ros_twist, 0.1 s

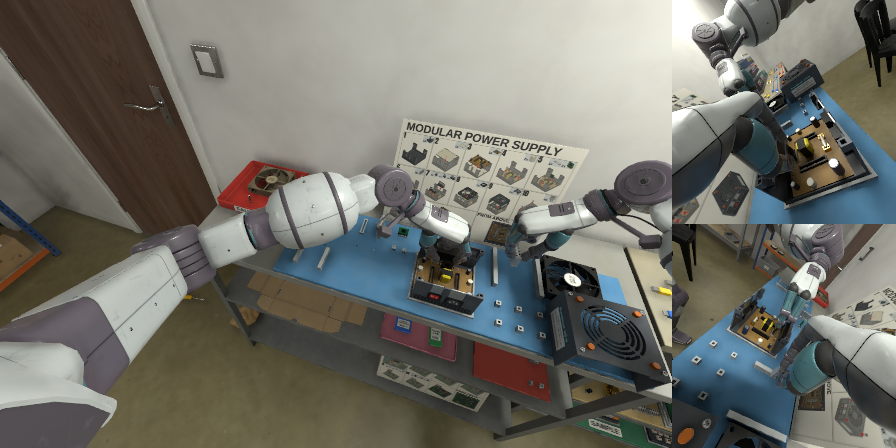R 644 -304 954, 0 1 -100, 8 100 1, 0, tips 22 45 153, 24 75 154, 9 56 78. L 611 -140 928, 4 -26 -96, 2 96 -26, 15, tips 22 -33 153, 23 -84 155, 9 -54 93. Base. Head 14 48. Camera 140 20 1517, 64 16 -75, 25 -97 0

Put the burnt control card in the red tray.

right_twist: {linear: {x: 0.000, y: 0.000, z: 0.000}, angular: {x: 0.00, y: 0.00, z: 0.00}}
right_gripper: {position: 0.000}
right_thumb: {thumb_x: 0.000, thumb_y: 0.000, thumb_z: 0.000}
right_index: {index_x: 0.000, index_y: 0.000, index_z: 0.000}
right_middle: {middle_x: 0.000, middle_y: 0.000, middle_z: 0.000}
left_twist: {linear: {x: 0.002, y: -0.014, z: 0.004}, angular: {x: 0.56, y: -0.02, z: 0.00}}
left_gripper: {position: 0.020}
left_thumb: {thumb_x: 0.000, thumb_y: 0.000, thumb_z: 0.000}
left_index: {index_x: 0.000, index_y: 0.000, index_z: 0.000}
left_middle: {middle_x: 0.000, middle_y: 0.000, middle_z: 0.000}
cmd_vel: {linear: {x: 0.000, y: 0.000}, angular: {z: 0.00}}
head: {pan: 0.00, tilt: 0.00}
